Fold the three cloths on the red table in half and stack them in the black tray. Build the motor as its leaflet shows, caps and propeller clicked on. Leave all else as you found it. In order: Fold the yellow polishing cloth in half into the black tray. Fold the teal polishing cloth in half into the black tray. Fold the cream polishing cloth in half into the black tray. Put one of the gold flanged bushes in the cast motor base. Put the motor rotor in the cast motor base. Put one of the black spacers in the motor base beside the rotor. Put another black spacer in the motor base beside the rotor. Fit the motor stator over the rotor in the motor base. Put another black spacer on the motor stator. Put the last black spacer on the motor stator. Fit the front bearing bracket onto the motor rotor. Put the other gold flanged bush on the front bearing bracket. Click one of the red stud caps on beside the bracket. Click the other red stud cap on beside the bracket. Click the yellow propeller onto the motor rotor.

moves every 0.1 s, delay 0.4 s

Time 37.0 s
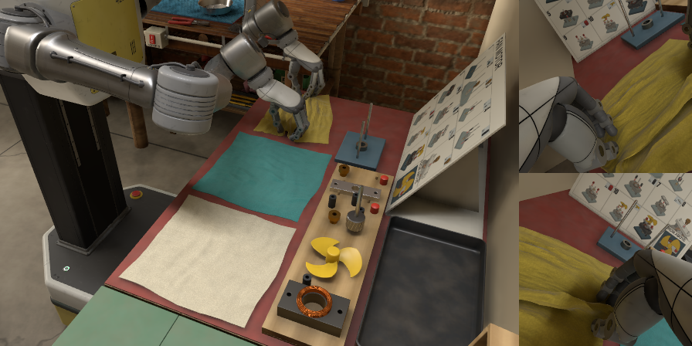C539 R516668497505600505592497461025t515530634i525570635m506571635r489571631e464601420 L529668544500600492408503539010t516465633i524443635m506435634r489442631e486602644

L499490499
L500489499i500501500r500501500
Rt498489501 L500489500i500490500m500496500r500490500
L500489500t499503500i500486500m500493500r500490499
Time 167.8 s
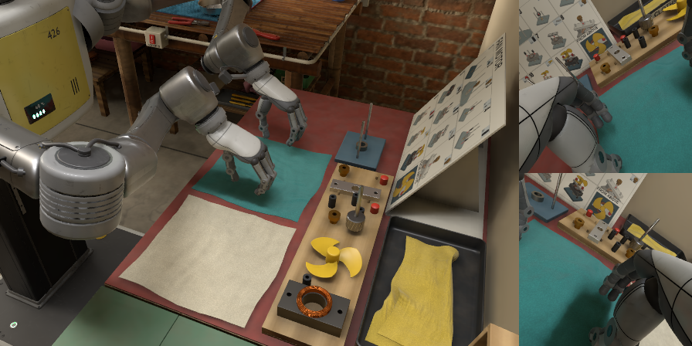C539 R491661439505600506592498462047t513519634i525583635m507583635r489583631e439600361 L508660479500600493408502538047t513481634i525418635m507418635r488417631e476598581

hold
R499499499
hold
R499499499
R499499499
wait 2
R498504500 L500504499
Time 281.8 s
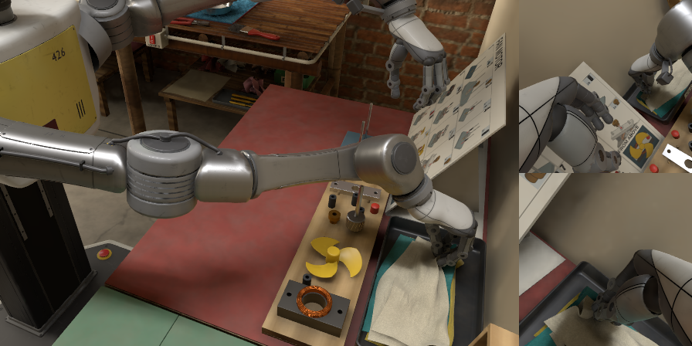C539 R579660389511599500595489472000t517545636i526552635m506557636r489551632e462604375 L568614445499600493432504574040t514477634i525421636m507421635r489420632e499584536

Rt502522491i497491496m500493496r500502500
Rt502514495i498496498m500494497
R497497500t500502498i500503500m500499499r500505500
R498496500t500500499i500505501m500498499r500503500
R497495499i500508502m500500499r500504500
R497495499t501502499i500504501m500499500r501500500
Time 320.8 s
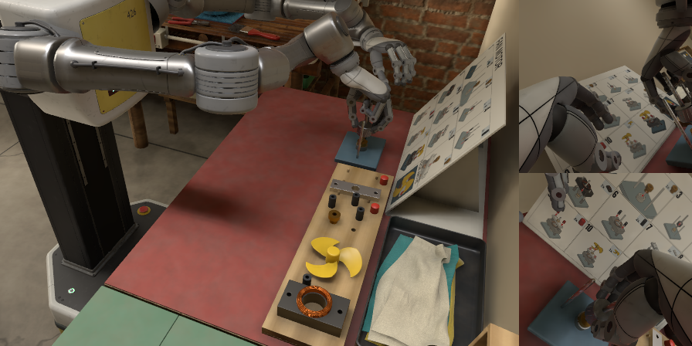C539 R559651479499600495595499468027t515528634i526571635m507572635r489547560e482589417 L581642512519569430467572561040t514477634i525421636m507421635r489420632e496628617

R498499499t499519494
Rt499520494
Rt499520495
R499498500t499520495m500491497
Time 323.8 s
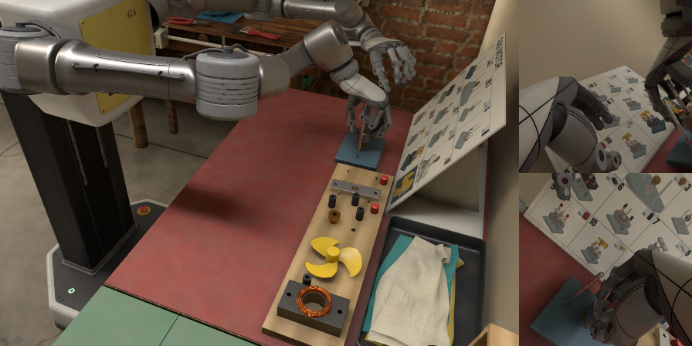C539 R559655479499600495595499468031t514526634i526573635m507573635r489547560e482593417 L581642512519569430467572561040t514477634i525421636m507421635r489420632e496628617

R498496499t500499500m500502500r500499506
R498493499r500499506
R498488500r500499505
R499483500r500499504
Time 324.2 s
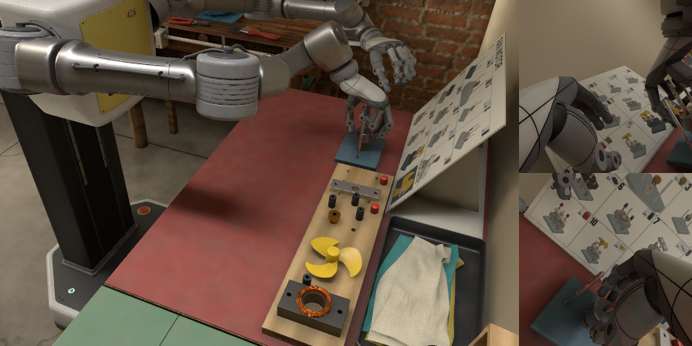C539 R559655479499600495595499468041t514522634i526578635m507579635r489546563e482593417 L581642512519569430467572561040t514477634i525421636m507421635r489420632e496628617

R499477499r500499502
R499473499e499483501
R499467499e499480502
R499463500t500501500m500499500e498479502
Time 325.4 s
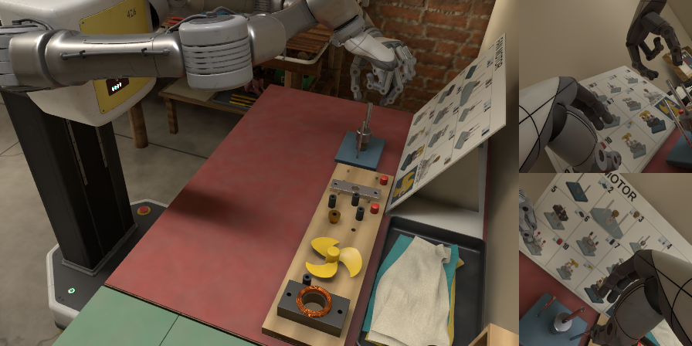C539 R558629472499600495595499468039t514523634i525579635m507579635r489543571e479577412 L581642512519569430467572561040t514477634i525421636m507421635r489420632e496628617

R491509460t500507499i500496500m500497499r501500499e486503474
R492510461498499501500t500501500i500499500m500499500r501500500
R492510461r500501500
R491511461t500503500i500498500m500498500r500500499
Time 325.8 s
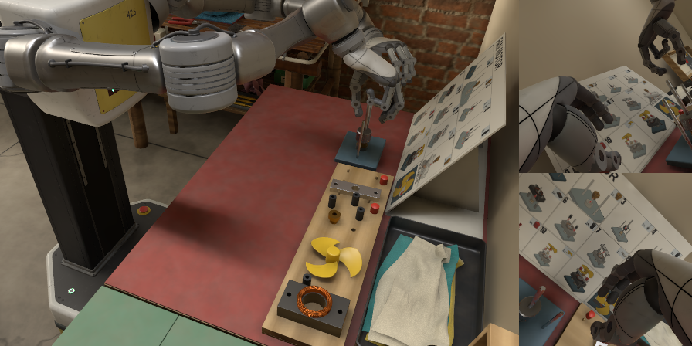C539 R555631456499600494595499469035t515526634i525578635m507577635r489543571e474578399 L581642512519569430467572561040t514477634i525421636m507421635r489420632e496628617

R491513461t500499500i500498500m500499500r499500500
R491516462t500503500m500499500
R492519465t500498500r500500501e484509480
R492520468t500501500e485511482
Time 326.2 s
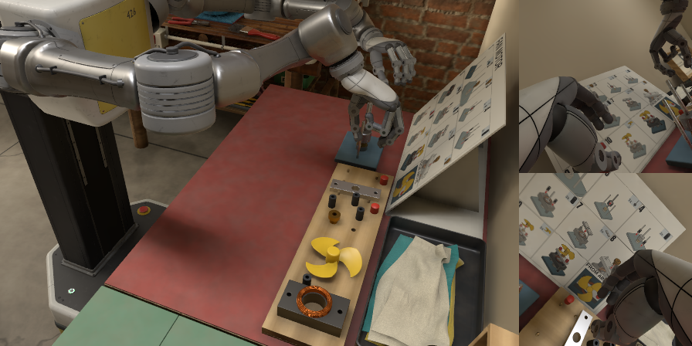C539 R552635440498600492595500470031t515528634i525576635m507575635r490544571e467579388 L581642512519569430467572561040t514477634i525421636m507421635r489420632e496628617

R493520475t500508498i500496499m500496499r500500498e489512487
R494522482t501516496i499492498m500493498r500500497
R496521488t499497501i500500501m500500501r500500499
R497519492r500500502
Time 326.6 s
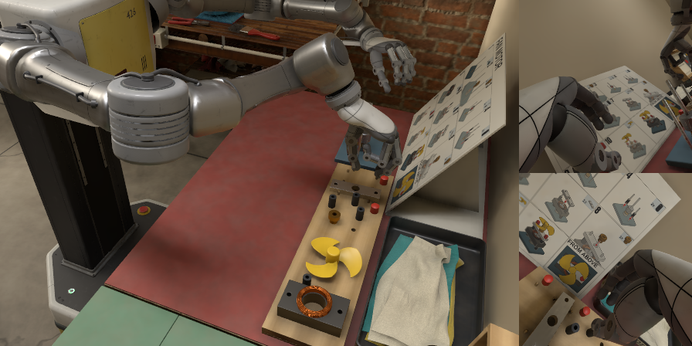C539 R549642425498600492595500470028t515530634i525574635m507574635r489544571e460583377 L581642512519569430467572561040t514477634i525421636m507421635r489420632e496628617

R498515495i501504501
R498511497
R499505498
R499502499
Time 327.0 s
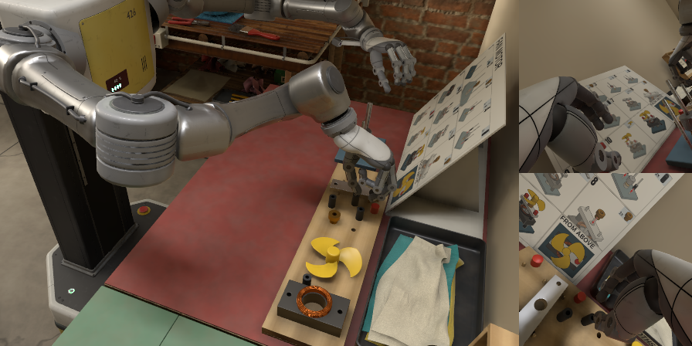C539 R548650418497600492595500470013t517539632i525569634m507569634r489544569e455588372 L581642512519569430467572561040t514477634i525421636m507421635r489420632e496628617

hold
R498499500
Rt500501500i500499500m500499500
R499500500
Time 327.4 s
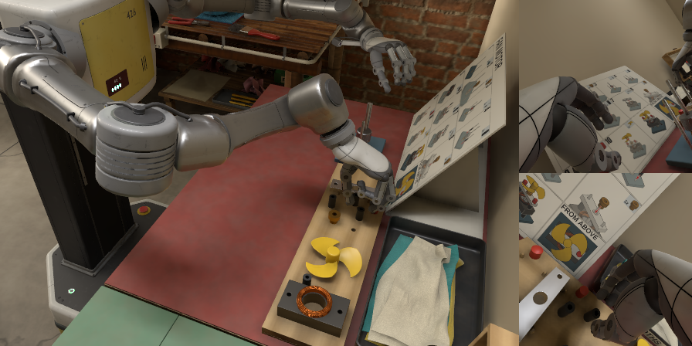C539 R547656416497600492595500470028t515528634i526573635m507573636r489544571e455592372 L581642512519569430467572561040t514477634i525421636m507421635r489420632e496628617

R499502500t500502500i500500501
R499504500t500501500i500499500m500499500
R498506500t500501500m500499500
R498506500m500499500
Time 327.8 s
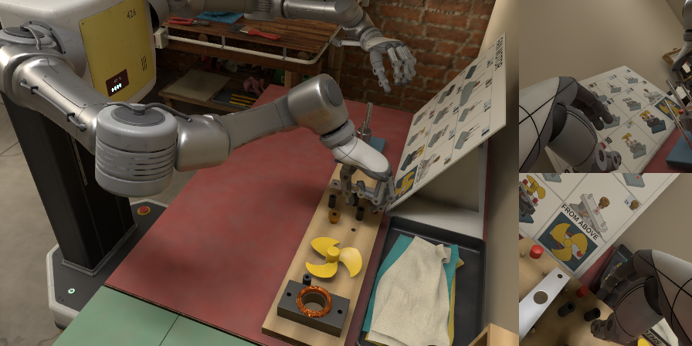C539 R547656416497600492595500470028t515529634i526572635m507573636r489544571e455592372 L581642512519569430467572561040t514477634i525421636m507421635r489420632e496628617

R498506500t500501500m500499500
R499506500t500504499i500499500m500498499
R499505500t500501500i500501500m500499500
Ri500499500
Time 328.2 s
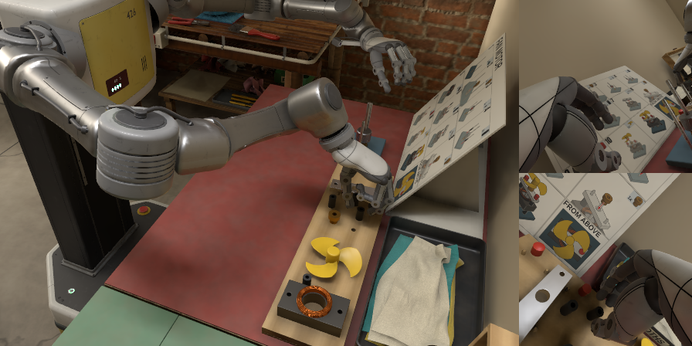C539 R547658417497600492595500470025t515530634i526571635m507571636r489544571e455593372 L581642512519569430467572561040t514477634i525421636m507421635r489420632e496628617

R499500499
hold
hold
Rt500501500m500499500
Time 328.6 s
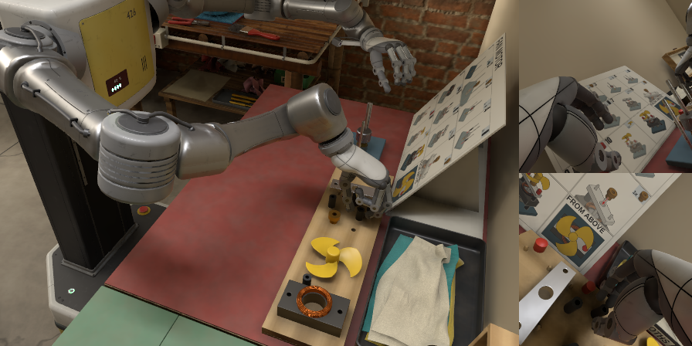C539 R547660417497600492595500470022t516532634i526571635m507570635r489544571e455595372 L581642512519569430467572561040t514477634i525421636m507421635r489420632e496628617

Rt501505500i500497500m500495500
Ri500496500m500495500
Rt501505500i500496500m500494500
Rt501505500i500495500m500494500
Rt501505500i500496500m500494500
Rt500503500i500495500m500499500
Rt500499499i500495500
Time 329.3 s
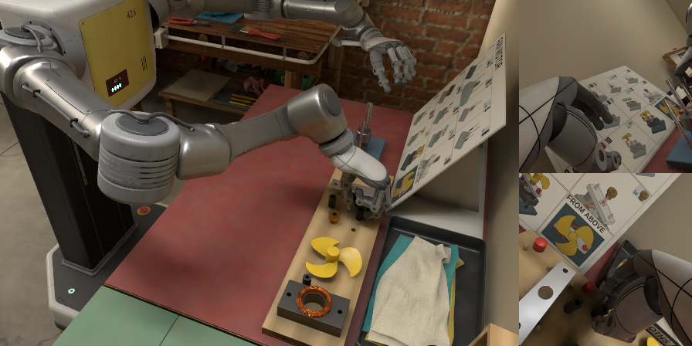C539 R547661417497600492595500470016t516535635i526568635m507566636r489544571e455595372 L581642512519569430467572561040t514477634i525421636m507421635r489420632e496628617

Rt500499499i500495500
Rt501506498i499499499m500496498
Rt501511498i499500499m500495498r500500497
Rt501509498
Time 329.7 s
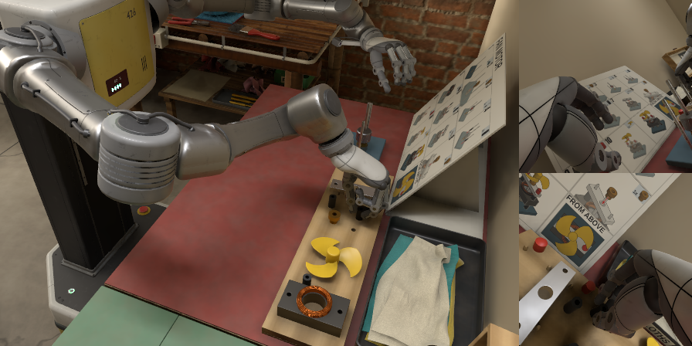C539 R547661417497600492595500470008t516538635i526563635m507562636r489544571e455595372 L581642512519569430467572561040t514477634i525421636m507421635r489420632e496628617

Ri499498499r500500497
Ri499496499r500500497
Rt500506499r500500497
Rm499495498r500500497
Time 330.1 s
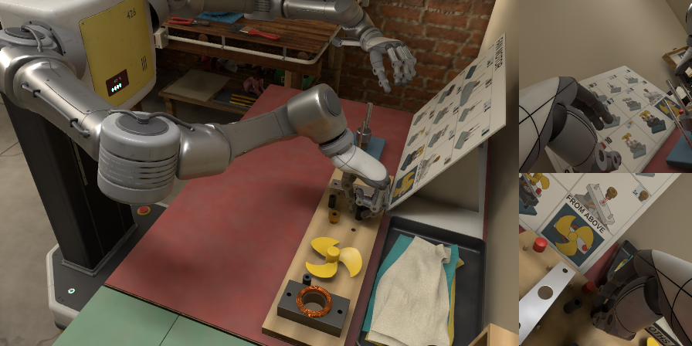C539 R547661417497600492595500470007t517539634i526562635m507562635r489544571e455595372 L581642512519569430467572561040t514477634i525421636m507421635r489420632e496628617

R498498500t501507498i500497499r500501497
R498496500t501508498
R499493500t501508498r500501498
R499491500t500508498r500501499
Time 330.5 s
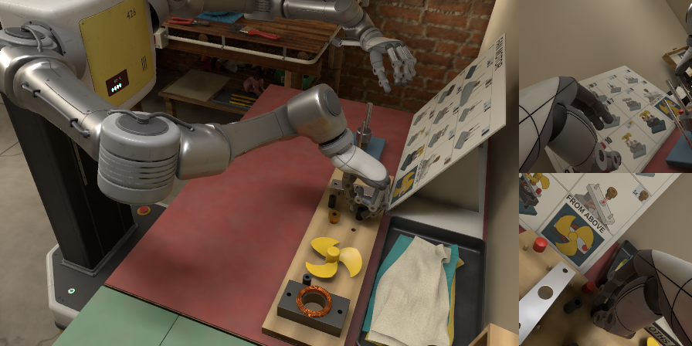C539 R547661417497600492595500470006t517539634i525562635m507562636r489544567e455595372 L581642512519569430467572561040t514477634i525421636m507421635r489420632e496628617

R499488500t500508498r500501499
R499486500t500508497r500501499e500490500
R499478501t500508497e501485502
R499470503t500508497m500495498r500500499e502481503 Le502501497
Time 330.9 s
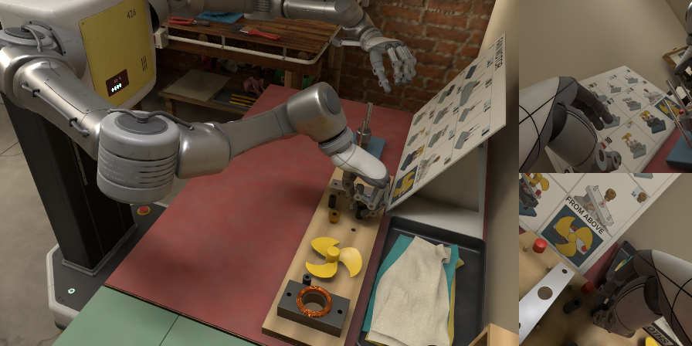C539 R547659417497600492595500470006t517539635i526562635m506561635r489545564e455595372 L581642512519569430467572561040t514477634i525421636m507421635r489420632e496628617

R500467507500499500500t500508498i499496499
R501469512500498500500t500508498r500500499
R502474519500496500500t500508498
R504477526500495500500t500509497
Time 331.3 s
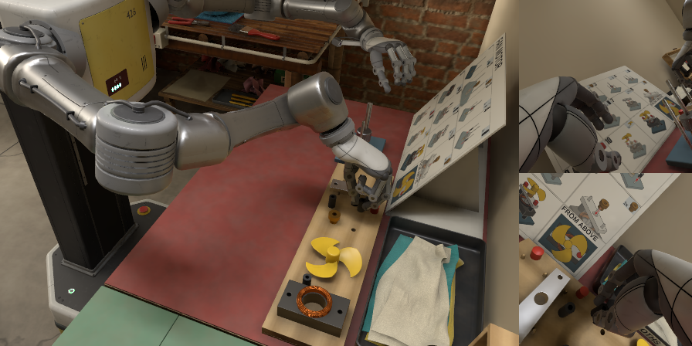C539 R547654417498600492595500470006t517540634i526562635m506561636r489546562e455590372 L581642512519569430467572561040t514477634i525421636m507421635r489420632e496628617

R505480530500495501500t500509497
R505482532500495500500t500509497i499496498r500501499
R505484532500495500500t500509497e515492519
R504487531500494500500t500509498e514492519
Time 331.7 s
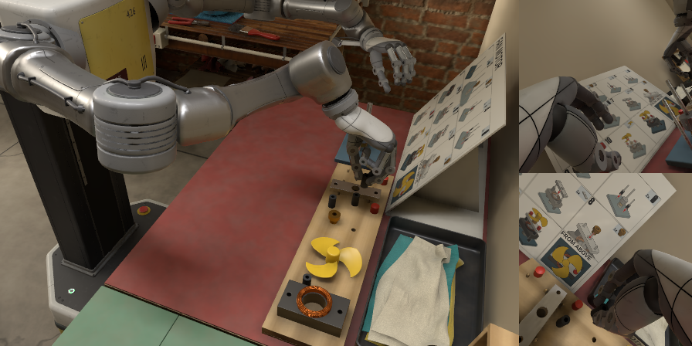C539 R548641422498600492596500472006t517540635i526561636m506561636r489546561e456583374 L581642512519569430467572561040t514477634i525421636m507421635r489420632e496628617

R504488532500494500500t500509498e514492520
R504488532501494499500t500509498
R504489533501494499500t500509497
R504491533500494500500t499509497
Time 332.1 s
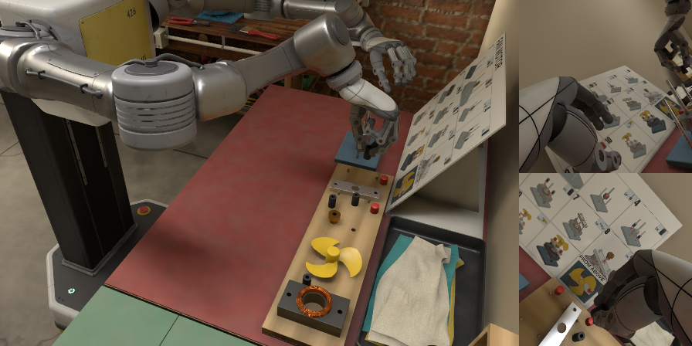C539 R550635433498600491598500479006t517540634i526561635m506561636r489546561e462579381 L581642512519569430467572561040t514477634i525421636m507421635r489420632e496628617

R505491534500494500500t499509497m500494498
R506492534500494499500t499509497
R506495533500494499500t499509497
R507496533501494500500t499509497e513499525
